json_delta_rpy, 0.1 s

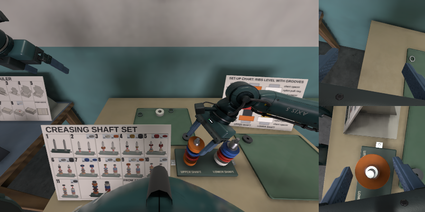R 320 -134 1005, -14 40 -91, 94 33 0, 70. L 502 409 1197, 61 0 -79, 0 -100 0, 110. Base. Head 0 41. Camera 113 0 1361, 75 0 -66, 0 -100 0

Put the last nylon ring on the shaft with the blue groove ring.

{"right": {"position": {"x": 2.1, "y": 1.3, "z": 20.9}, "rotation": {"roll": 0.3, "pitch": 0.0, "yaw": -1.0}}}
